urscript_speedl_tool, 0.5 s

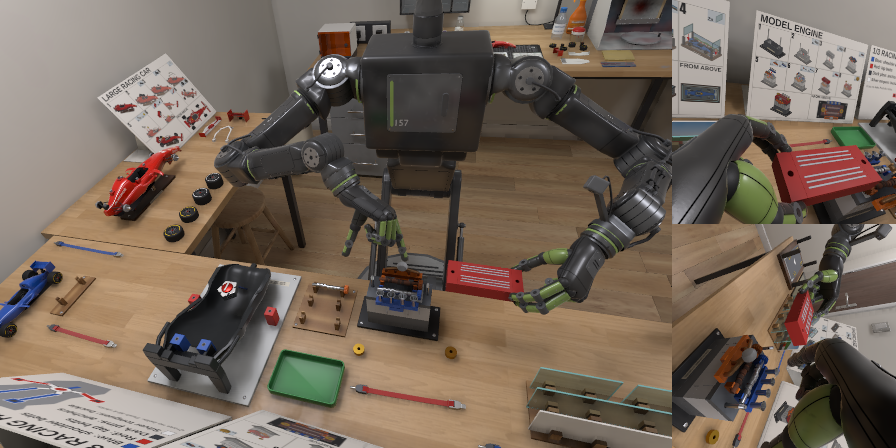R 21 558 512, -10 84 -54, 97 -4 -23, 71, tips 15 -12 123, 16 105 124, 6 43 74, -10 40 66, -22 39 60. L 272 576 429, -78 59 22, 27 0 96, 50, tips 14 -14 124, 24 -79 125, 6 -79 125, -10 -42 56, -22 -41 51. Base. Camera 751, -7 68 73, 99 10 0

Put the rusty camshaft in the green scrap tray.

speedl(in_tool([0.034, 0.089, 0.051, 0.00, 0.00, 0.00]), a=5) # right
rq_move(66) # right
set_thumb([0.000, 0.000, 0.000]) # right
set_index([0.000, 0.000, 0.000]) # right
set_middle([0.000, 0.000, 0.000]) # right
set_ring([0.000, 0.000, 0.000]) # right
set_little([0.000, 0.000, 0.000]) # right
speedl(in_tool([-0.021, 0.002, -0.027, 0.00, 0.00, 0.00]), a=5) # left
rq_move(161) # left
set_thumb([0.000, 0.000, 0.000]) # left
set_index([0.000, 0.000, 0.000]) # left
set_middle([0.000, 0.000, 0.000]) # left
set_ring([0.000, 0.000, 0.000]) # left
set_little([0.000, 0.000, 0.000]) # left
set_base([0.000, 0.000, 0.000])
